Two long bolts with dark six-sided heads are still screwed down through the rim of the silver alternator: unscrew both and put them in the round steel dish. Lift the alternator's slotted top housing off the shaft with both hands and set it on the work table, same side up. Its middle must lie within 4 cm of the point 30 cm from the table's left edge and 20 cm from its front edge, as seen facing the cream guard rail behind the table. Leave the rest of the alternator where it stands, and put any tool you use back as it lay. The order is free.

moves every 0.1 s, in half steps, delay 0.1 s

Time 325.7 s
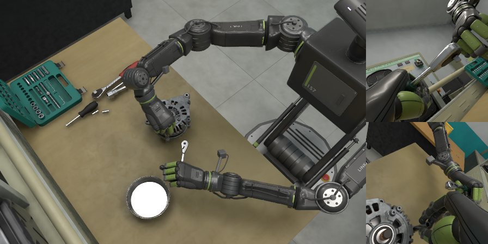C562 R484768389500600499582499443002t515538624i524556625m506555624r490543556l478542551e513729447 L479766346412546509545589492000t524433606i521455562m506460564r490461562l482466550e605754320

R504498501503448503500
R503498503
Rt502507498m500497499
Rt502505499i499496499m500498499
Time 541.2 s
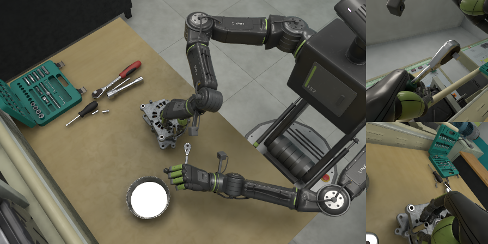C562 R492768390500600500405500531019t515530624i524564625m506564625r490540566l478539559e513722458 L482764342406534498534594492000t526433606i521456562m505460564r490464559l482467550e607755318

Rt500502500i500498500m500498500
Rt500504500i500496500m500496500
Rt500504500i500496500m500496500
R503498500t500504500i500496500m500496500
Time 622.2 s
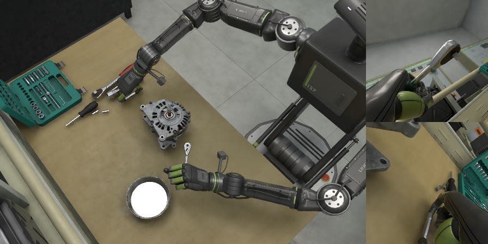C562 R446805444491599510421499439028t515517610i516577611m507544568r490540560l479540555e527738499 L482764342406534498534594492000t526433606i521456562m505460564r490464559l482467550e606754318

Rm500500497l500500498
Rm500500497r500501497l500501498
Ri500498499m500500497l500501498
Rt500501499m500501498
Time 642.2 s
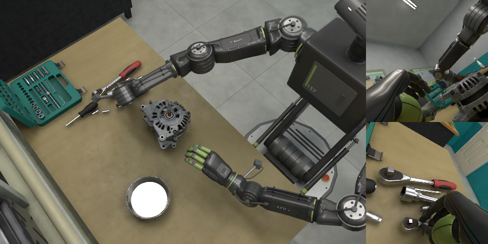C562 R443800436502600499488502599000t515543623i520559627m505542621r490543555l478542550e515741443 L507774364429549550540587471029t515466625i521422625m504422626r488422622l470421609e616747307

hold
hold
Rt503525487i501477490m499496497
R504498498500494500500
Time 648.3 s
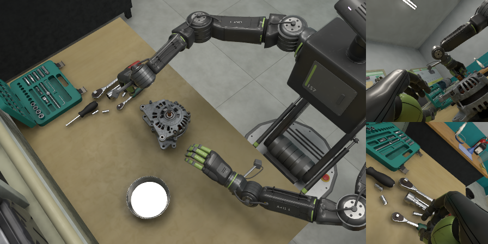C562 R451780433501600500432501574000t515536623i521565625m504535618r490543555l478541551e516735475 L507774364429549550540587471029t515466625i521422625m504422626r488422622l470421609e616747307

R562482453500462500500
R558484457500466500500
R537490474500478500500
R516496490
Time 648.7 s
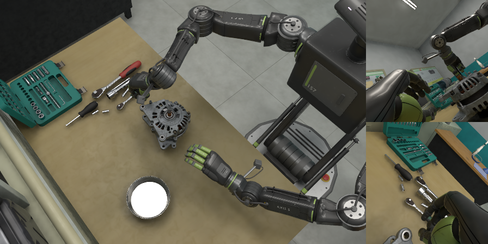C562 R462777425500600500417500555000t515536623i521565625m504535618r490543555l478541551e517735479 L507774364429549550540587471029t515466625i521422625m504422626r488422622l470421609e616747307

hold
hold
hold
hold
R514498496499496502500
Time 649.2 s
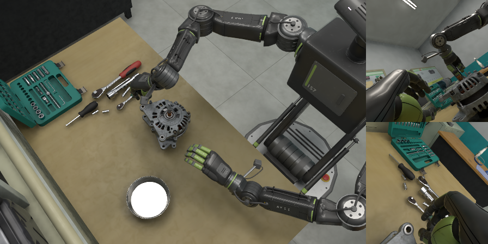C562 R462777424500600500416500555000t515536623i521565625m504535618r490543555l478541551e517735479 L507774364429549550540587471029t515466625i521422625m504422626r488422622l470421609e616747307

R522500492499490502500
R513500485500484500500t492493501e500494503
R500500474501478498500t491484502
R493500464502472501500t491479502
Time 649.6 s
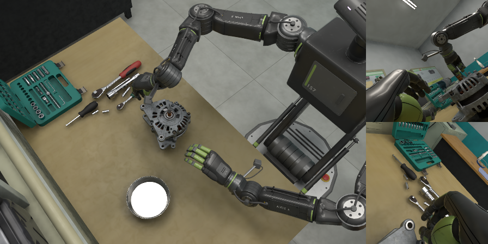C562 R463777424500600499413500548000t515539623i521565625m505537619r490543555l478541551e518734481 L507774364429549550540587470029t515466625i521422625m504422626r488422622l470421609e616747307

R491500457502468501500t491476502
R492500450502464501500t492476502 L503498500
R496500445502460501500t492476501
R501500442502456501500t493476501
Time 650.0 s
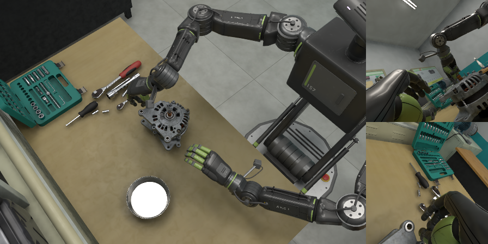C562 R459777416500600500404500527000t515536623i521565625m504535618r490543555l478541551e517734478 L507774364429549550540587471029t515466625i521422625m504422626r488422622l470421609e616747307

R507502438502454501500t493476501 L504496498
R514502439500454503500t494478502
R518504440499454502500t495482502
R523506444502456501500t496485502
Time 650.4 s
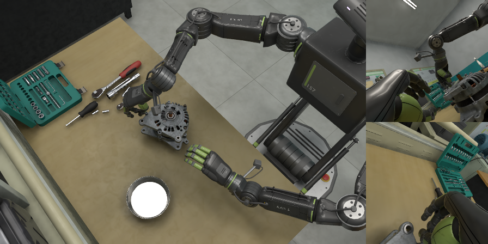C562 R458776404500600499400500495000t515535622i521565625m504534617r490543555l478541551e516735475 L507774364429549550540587471029t515466625i521422625m504422626r488422622l470421609e616747307

R523504447500456503500t497490502 L504496501
R530506447500456503500t499493502e498500490
R535506451502456501500t500497502
R539506455502458501500t500498501
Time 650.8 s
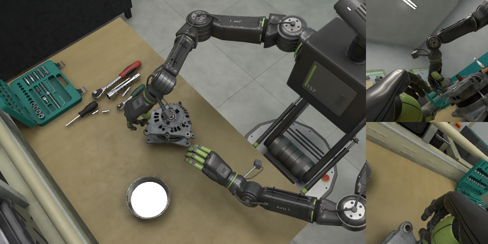C562 R461776393500600499407500464000t516537621i521565625m504536618r490543555l478541551e515734473 L507774364429549550540587471029t515466625i521422625m504422626r488422622l470421609e616747307

R539506462502460501500t500496502
R539506468500462500500t500493502
R538506472500462500500t499490502
R539506478502466501500t498485503
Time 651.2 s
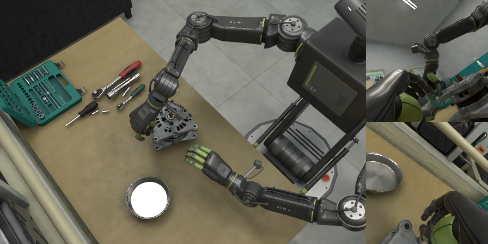C562 R468776385500600499421500439000t518542620i521565625m505537618r490543555l478541551e515735471 L507774364429549550540587471029t515466625i521422625m504422626r488422622l470421609e616747307

R538504482502470501500t497482503
R533506488500474500500t497480503
R528506494500480500500t496479503
R524506502502484501500
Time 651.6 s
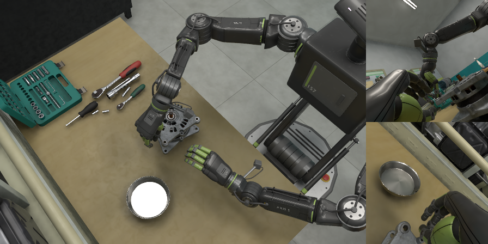C562 R474776380500600499435499424000t518540619i521565625m504536618r490543555l478541551e515736471 L507774363429549550540587471029t515466625i521422625m504422626r488422622l470421609e616747307

R519508505502488501500t497483503
R512508507t497486503
R507508511501498498500t498489503
Rt498492503
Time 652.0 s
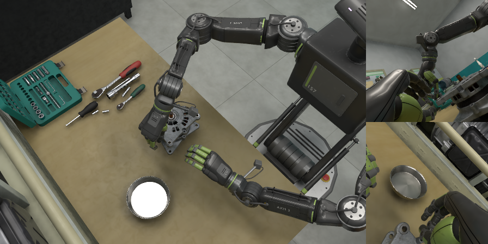C562 R477776379500600499441499420000t518540618i521565625m504535617r490543555l478541551e515736471 L508774364429549550540587471029t515466625i521422625m504422626r488422622l470421609e616747307

R502508510t499495503
R502508507t499497502
R494504498t499497502
R486498486
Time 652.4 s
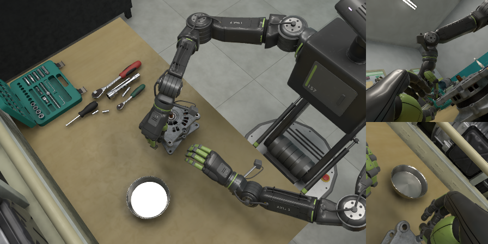C562 R477776380500600499441500419000t520543618i521565625m504536618r490543555l478541551e515736471 L508774364429549550540587471029t515466625i521422625m504422626r488422622l470421609e616747307

R482486478500498500500t499496502
R485470477499494502500t494494503 L503498500
R490446487500484503500t492493503e495474481
R495428496500476503500t491493503
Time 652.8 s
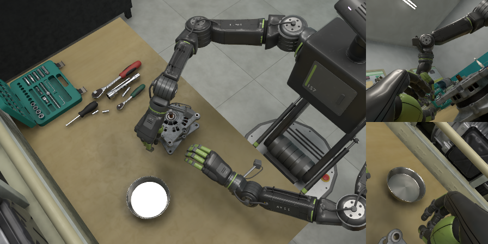C562 R473773376500600500444500417000t517538622i521565625m504535617r490543555l478541551e514733466 L507774364429549550540587471029t515466625i521422625m504422626r488422622l470421609e616747307

R500446500500482500500
hold
R501498498
hold
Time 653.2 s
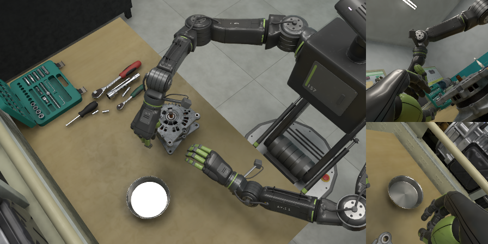C562 R472764375500600500453500412000t515536623i521565625m504534617r490543555l478541551e514731464 L508774364429549550540587471029t515466625i521422625m504422626r488422622l470421609e616747307

Rt496495501 L503498500
Rt495491502i500506502m501505503r500500501
Rt495478503i500520503m503521509r500494510l502497504
Rt498469502i500527501m503545512r499502544l504493524
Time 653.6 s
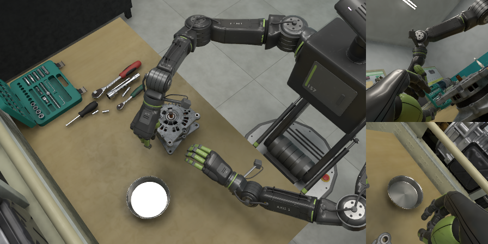C562 R472764375500600500453500412013t514528625i521573628m505540620r490541558l478541552e514731464 L508774364429549550540587471029t515466625i521422625m504422626r488422622l470421609e616747307

Rt501461498i500532497m501558508r497538564l501511549
Rt503472497i499518497m498545501r497566552l494550550
Ri499509498m497528497r498561521l491563528
Rt501494499i500505499m498514497l495548503
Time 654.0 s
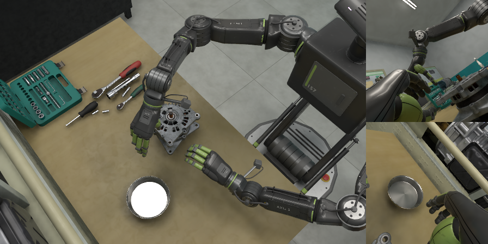C562 R472764375500600500453500412096t515490624i521602625m505600627r487596624l475580610e514731464 L507774364429549550540587471029t515466625i521422625m504422626r488422622l470421609e616747307

Rr500511498l497522493
Rt500499500l500509496 Lt500515500i500502500m500502500r500502500l502502500
Rl499506497 Lt500523500i500491500m500490499r500490500l502490500
Rl499505497 Lt500536500i500478500m500478500r500483501l500480496
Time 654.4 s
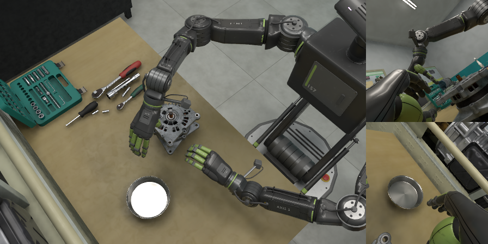C562 R472764375500600500453500412096t515488623i521604625m504606626r487606622l472602603e514731464 L507774364429549550540587471042t515478625i521421625m504421626r488421622l472418610e616747307

Lt501530499i499475499m500478500r500477501l500477492
Lt501520499m500482500r500481499l501489495
Lt500511498m500490499r500488498l501493496
Lt499506499i500498500
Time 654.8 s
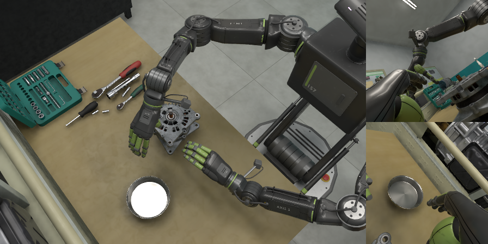C562 R472764375500600500453500412096t515488623i521604625m504606626r487606622l472602604e514731464 L507774364429549550540587471096t516509624i521397625m504396626r488395622l473400604e616747307

hold
Li500498499
hold
Re501516496
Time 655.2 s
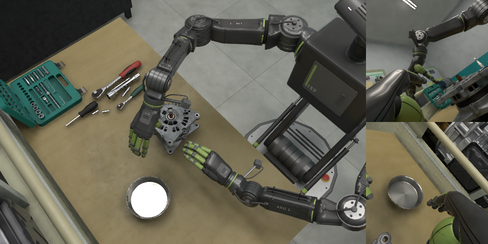C562 R472764375500600500453500412096t515488623i521604625m504606626r487606622l472602604e514731464 L507774364429549550540587471096t515512623i521397625m504394625r488393621l472397603e616747307

Re502536488
Re503544484
R503500500e504542483 Li501496499
Re504538480
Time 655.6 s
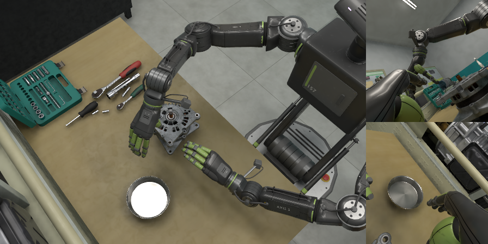C562 R472764375500600499453499412096t515488623i521604625m504606626r487606622l472602604e514739462 L507774364429549550540587471096t515512623i521397625m504394625r488393621l472397603e616747307

Re505538475
Re507542472 L503498500
Re508540471
Re510538469
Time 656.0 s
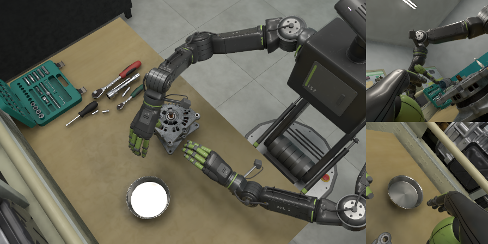C562 R472764375500600499453499412096t515488623i521604625m504606626r487606622l472602604e515747457 L507774364429549550540587471096t515512623i521395624m504394625r488393621l472397603e616747307

R506498499e511538468
R506500499e508524478
hold
hold
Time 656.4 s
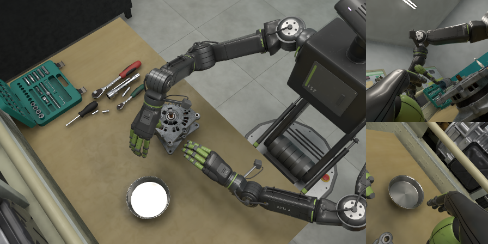C562 R472764375500600499453499412096t515488623i521604625m504606626r487606622l472602604e517752453 L507774364429549550540587471096t515512623i521395624m504394625r488393621l472397603e616747307

hold
R527476524484490507500t500507502i500495501m500494500r500494500l500494503 L496500505t500490501i500505501m500507500r500507500l500505503
R552458550469482513500t500514502i500488501m500488500r500488500l500489505 L489502507t500484501i500512501m500513500r500513500l500510505
R565450566462478515500t500514501i500490500r500489500l500489505 L488500511502500501500t500485501i500511501m500513501r500513500l500510505
R567454563462478515500i500493499m500489500r500489500l500488502 L488500511t500488500i500508499m500513500r500513500l500510504
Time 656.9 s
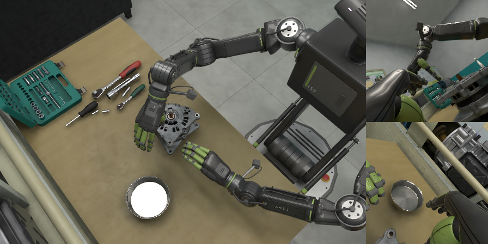C562 R479759381494599484461483410085t515496625i521594627m504598626r487597622l473592608e520758468 L506774365429549550540587471081t515500624i521405627m504403625r488403621l472404606e614748309

R567466563460480514500i500493499m500489500r500489500l500489500 L488502508t500487500i500508499m500512500r500513500l500511502
R569480564461480512500i500490499m500488499r500489500l500495500e562540607 L489502507500500503500t500488500i500510500m500512500r500512500l500511501
R567496563464484509500t500502498i500489500m500488500r500489500l500497500e574556584 L491504505t500495500i500511500m500510500r500505500l500504500
R564508560467488506500t500508499i500495500m500495500r500495500e586580550 L489502507t500497500i500505500m500505500r500505500l500503500
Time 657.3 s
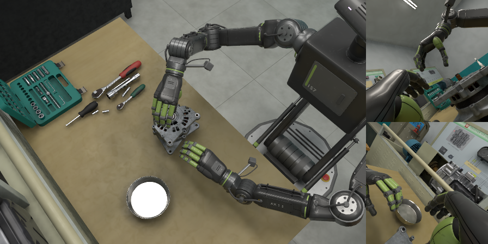C562 R492753394488589456477454414065t515504625i521584625m504584625r487584622l473582609e533767490 L503775367428548550539588471054t515485624i521416626m504419625r488419621l473418609e611749311

R565516563467488506500t500511500i500495500m500495500r500495500e601594531 L488502506i500504500m500503500l500503500
R566524567465488508500t500501500i500498500m500499500e617596518 L488502508t500497500
R563538565464498509500t500508499i500493499m500495499e638590514 L488502508502498501500t501484498i500509499m500505499
R557556557464512509500t500504500i500499500m500499500e663586499 L488502508t501494499i500504499m500502499
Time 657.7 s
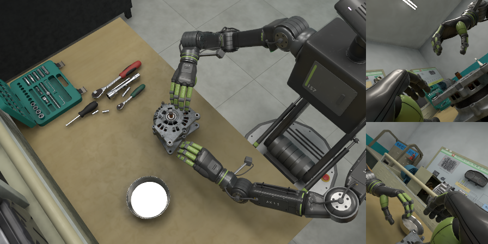C562 R506756406487574434487432428052t515511624i521578625m504578625r487578622l473580609e558787495 L500776368428548550538588471046t515483624i521421626m504423625r488422621l472421609e609750314

R550570546467524509500t500511499i500495499m500497499e682580470 L488502508t500503500i500501500m500499500
R545578537468530507500t501520497i500491499m500495499 L488502508500500503500i500497501
R536576519474534507500t500499500i500502500m499501500e673536440 L488502508
R527570502481538508500i500505501e646510454 L488504508i500499500
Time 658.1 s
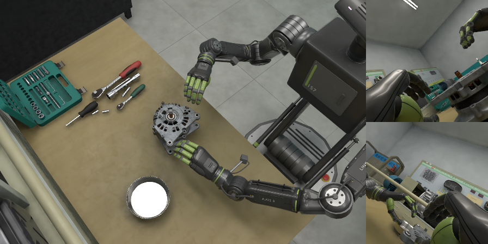C562 R515770415469553421481415450029t516527623i521570624m504573624r487577622l473580609e597801485 L497777370427546550537589472044t515482624i521424626m504423625r488422621l472421609e606751318

R518548494491530505500e597498473 L491502505
R508522496496514502500e540496489 Lt500501500
Re508498499
hold
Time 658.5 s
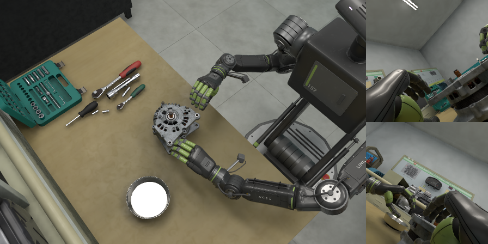C562 R517778415454546424476411460045t515517624i521576625m504577625r487577622l473580609e610800481 L495778371427546550537589472045t515483624i521423625m504423625r488422621l472421609e604751319

hold
hold
hold
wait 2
R494496488e484498513 L489496507
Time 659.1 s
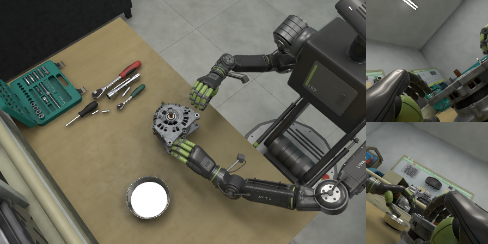C562 R517778415455547424476411460045t515517624i521576625m504577625r487577622l473580609e609800482 L495778371427547550537589472045t515483624i521423625m504423625r488422621l472421609e604751319

R488494477e467496527 L479496514501502498500
R484494472e461494532 L474494520
R484492472 L473496517
R486492473502500501500 L473496517
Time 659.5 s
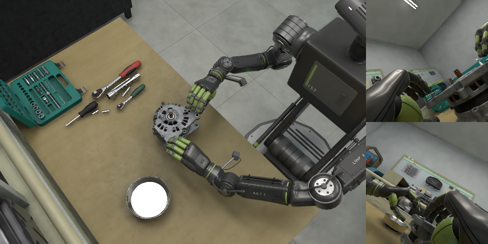C562 R513777409455547424476412460045t515517624i521576625m504577625r487577622l473580609e602800487 L489777375428547551538588472045t515483624i521423625m504423625r488422621l472421609e599751325

R487492474 L476496514503500500500e479506535
R493494484 L487496510e489508522
L497498503500500500500e496504507
hold
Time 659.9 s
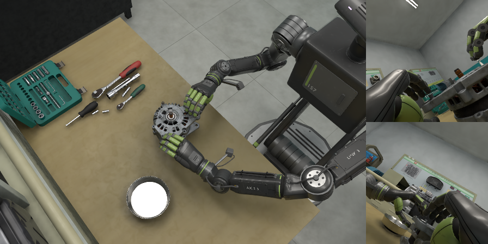C562 R511776406455547424476412460045t515517624i521576625m504577625r487577622l473580609e598801486 L486777377428547552538589473045t515483624i521423625m504423625r488422621l472421609e596751330

hold
Rt500505500i500495500m500496500r500494500l500497500 Lt500495500i500505500m500505500r500505500l500504500
hold
Rt500505500i500495500m500496500r500494500l500496500 Li500505500m500505500r500505500l500504500
Rt500504500i500495500m500496500r500494500l500496500 Lt500496500i500505500m500505500r500505500l500504500
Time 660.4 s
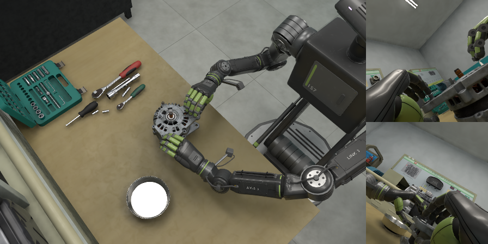C562 R511776406455547424476412460037t515521624i521572625m504574625r487572622l473577609e598801486 L486777377428547552538588473037t515479624i521427625m504427625r488427621l472424609e596751330

Ri500495500m500496500r500494500l500496500 Li500505500m500505500r500505500l500504500
Rt500503500i500495500m500496500r500494500l500496500 Lt500496500i500505500m500505500r500504500l500505500
Rt500503500i500495500m500496500r500494500l500496500 Lt500496500i500505500m500505500r500504500l500505500
Rt500503500i500495500m500496500r500494500l500496500 Lt500496500i500505500m500505500r500504500l500505500
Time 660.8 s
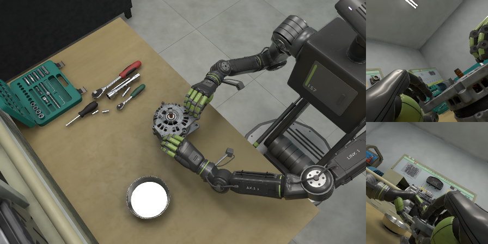C562 R511776406455547424476412460028t515524624i521566625m504569625r487565622l473572609e598801486 L486777377428547552538588473027t515475624i521433626m504433625r488432621l472430609e596751330

Rt500504500i500495500m500496500r500494500l500495500 Lt500496500i500506500m499505500r500504500l500505500
Rt500504500i500500499m500496500r500494500l500495500 Lt500496500i500506500m499505500r500504500l500506500
Rt500504500i500500499m500496500r500494499l500495500 Lt500496500i500506500m500505500r500504500l500506500
Rt500504500m500496500r500498499l500494500 Lt500501500i500501500m500505500r500504500l500506500
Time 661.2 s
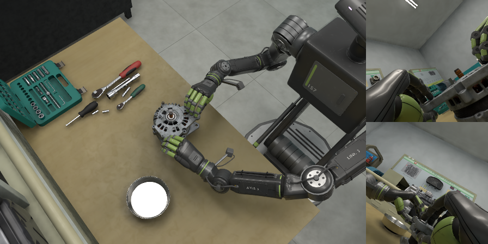C562 R511776406455547424476412460020t515528624i521564625m504564625r487558622l473566610e598801486 L486777377428547552538589473017t515471624i521439626m504439625r488437621l472437609e596751330

Rt500499500i500501500m500496500l500494500 Lt501492498i500505498m500501499r500508500l500506500
Rm500496500l500494500 Lt502478492i499512495m500504497
Rt500502500m500501500r501500500l500498500 Lt504465485i499518492m501508495
Rt501516496i500493499m501497499r501499499l500501500 Lt504465484i499520492m501510496
